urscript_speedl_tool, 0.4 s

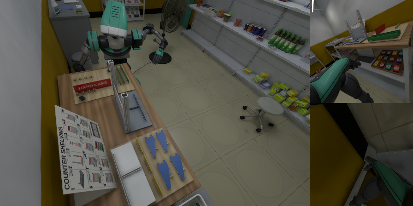R -710 1265 1124, -61 -22 -76, -16 97 -16, 96, tips 16 -12 123, 26 143 98, 5 106 128, -18 145 97, -40 123 85. L 66 822 1298, -35 91 -23, 16 30 94, 96, tips 15 12 123, 21 -106 124, 4 -106 125, -13 -107 122, -28 -104 102. Base. Camera 1582, 7 75 66, 100 -9 0

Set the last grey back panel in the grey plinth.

speedl(in_tool([0.000, 0.020, -0.017, -0.23, 0.00, 0.01]), a=5) # right
rq_move(0) # right
set_thumb([0.000, 0.000, 0.000]) # right
set_index([0.000, 0.000, 0.000]) # right
set_middle([0.000, -0.010, 0.002]) # right
set_ring([0.000, 0.000, 0.000]) # right
set_little([0.000, 0.000, 0.000]) # right
speedl(in_tool([0.000, 0.000, 0.000, 0.00, 0.00, 0.00]), a=5) # left
rq_move(0) # left
set_thumb([0.000, 0.000, 0.000]) # left
set_index([0.000, 0.000, 0.000]) # left
set_middle([0.000, 0.000, 0.000]) # left
set_ring([0.000, 0.000, 0.000]) # left
set_little([0.000, 0.000, 0.000]) # left
set_base([0.000, 0.000, 0.000])
